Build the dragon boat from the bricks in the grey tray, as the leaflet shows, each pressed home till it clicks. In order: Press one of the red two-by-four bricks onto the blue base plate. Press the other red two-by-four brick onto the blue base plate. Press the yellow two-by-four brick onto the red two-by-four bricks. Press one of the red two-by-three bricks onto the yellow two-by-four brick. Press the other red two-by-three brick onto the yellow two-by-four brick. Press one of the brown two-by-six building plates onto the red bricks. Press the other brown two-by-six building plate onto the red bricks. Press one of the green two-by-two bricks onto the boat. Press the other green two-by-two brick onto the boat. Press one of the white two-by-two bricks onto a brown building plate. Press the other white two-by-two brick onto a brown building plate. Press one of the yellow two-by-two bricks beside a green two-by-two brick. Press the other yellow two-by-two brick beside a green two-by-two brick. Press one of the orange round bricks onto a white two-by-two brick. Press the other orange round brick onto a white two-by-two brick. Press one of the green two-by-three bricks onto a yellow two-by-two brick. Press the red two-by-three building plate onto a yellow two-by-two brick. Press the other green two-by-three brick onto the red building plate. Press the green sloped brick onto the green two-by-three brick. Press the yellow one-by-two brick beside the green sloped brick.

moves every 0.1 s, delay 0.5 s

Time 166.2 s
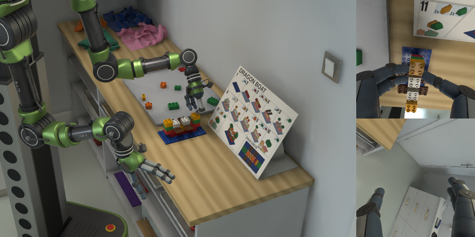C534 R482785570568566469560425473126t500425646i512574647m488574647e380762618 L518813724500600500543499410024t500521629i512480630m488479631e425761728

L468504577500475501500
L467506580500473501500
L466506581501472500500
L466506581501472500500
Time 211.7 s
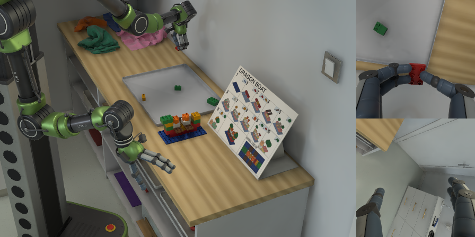C534 R482773570568566469561425473126t500425646i512574647m488574647e380750618 L502799849500600500452500588015t500516630i512485631m488485631e452727771

hold
L500498487
L502499473
L505500451500500499500
L507500433
L510500419501499499500
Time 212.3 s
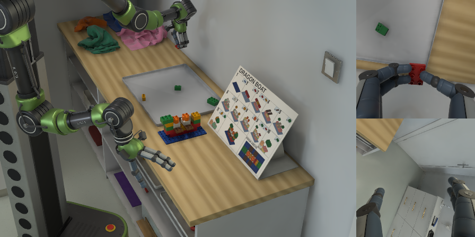C534 R482772570568566469561425473126t500425646i512574647m488574647e380749618 L501798849500600500452500588015t500516630i512485631m488485631e452726771

R498500499 L511500411
L511500408500498499500
L511501406499497499500
L511501406499497499500
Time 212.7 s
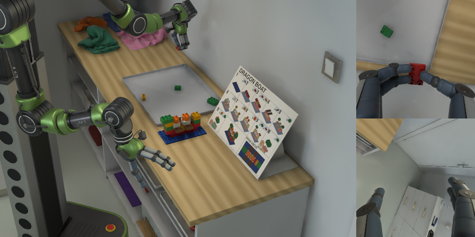C534 R482772570568566469561425473126t500425646i512574647m488574647e380749618 L502798842500600500452500588015t500516629i512485631m488485631e450730766

L511501406499497500500
L511501406499498500500t500494498i500505497
L511501407
L511501408499500498500
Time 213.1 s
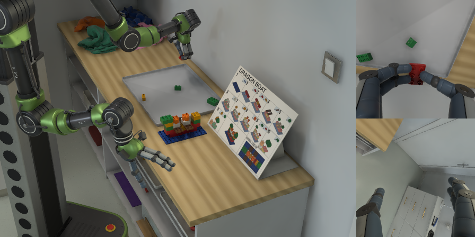C534 R482772570568566469561425473126t500425646i512574647m488574647e380749618 L507798812502600502451499587015t500516629i512485631m488485631e442742746

L511501409499502496500
L510500408500504492500
L510501408500506490500
L509502412499507490500
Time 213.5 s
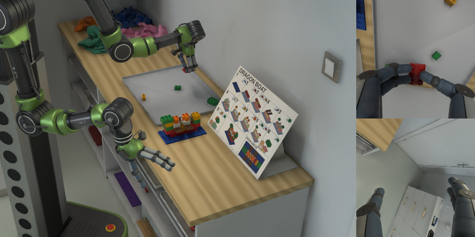C534 R482772570568566469561425473126t500425646i512574647m488574647e380749618 L511799782502600502448499585015t500516630i512485631m488485631e438745735

L509505420498508493500
L508511437498507498500
L507517454498506505500
L505519473499504510500
